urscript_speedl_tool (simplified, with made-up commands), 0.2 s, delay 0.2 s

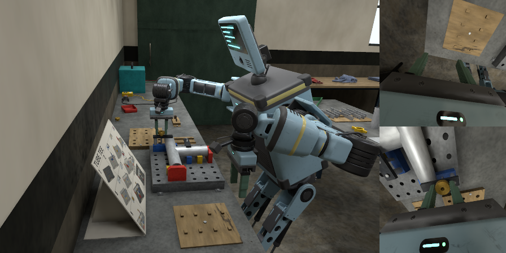R -123 504 1363, 0 100 0, -99 0 -15, 33. L 156 434 743, 0 100 0, -16 0 99, 69. Base. Camera 649, 1 33 95, 100 -4 0

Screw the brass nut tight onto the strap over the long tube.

right: speedl(in_tool([-0.001, 0.001, 0.002, -0.01, 0.01, 1.94]), a=5)
right: rq_move(196)
left: speedl(in_tool([0.000, 0.000, 0.000, 0.00, 0.00, 0.00]), a=5)
left: rq_move(95)
set_base([0.000, 0.000, 0.00])
